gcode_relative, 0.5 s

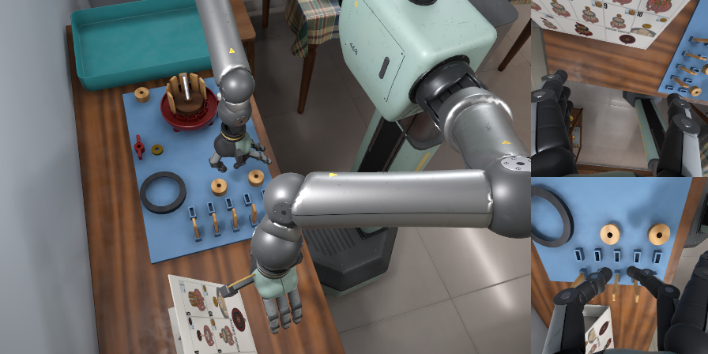R 468 -23 172, 8 0 -100, -100 5 -8, 19, tips 0 -19 145, 23 101 131, 0 17 147, -23 102 129. L 532 359 347, 0 0 -100, 0 -100 0, 126, tips 0 76 145, 23 -74 147, 0 -74 147, -23 -74 147. Base. Camera 664 555 1183, -23 -44 -87, -91 40 4

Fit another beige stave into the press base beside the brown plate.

T1 G91 G1 X-22.3 Y99.0 Z-22.5 A-0.3 B-4.1 C-3.9 S20.2
T1 M100 (thumb) 0.0 -1.4 0.1
T2 G91 G1 X0.0 Y0.3 Z-0.1
